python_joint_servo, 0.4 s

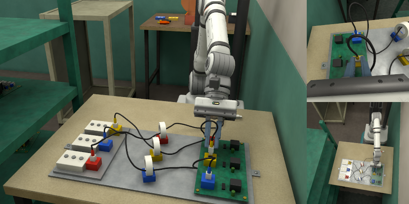R joints -9 13 102 -14 24 -160, 682 73 70, 66 0 -75, 0 -100 0, 13. Torso joints 194. Base. Camera 1337 72 519, -87 -21 -45, -23 97 0
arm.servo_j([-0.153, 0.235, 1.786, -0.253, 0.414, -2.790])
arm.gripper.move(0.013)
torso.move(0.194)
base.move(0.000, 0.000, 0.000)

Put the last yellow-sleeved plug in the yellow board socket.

arm.servo_j([-0.155, 0.240, 1.795, -0.267, 0.400, -2.787])
arm.gripper.move(0.000)
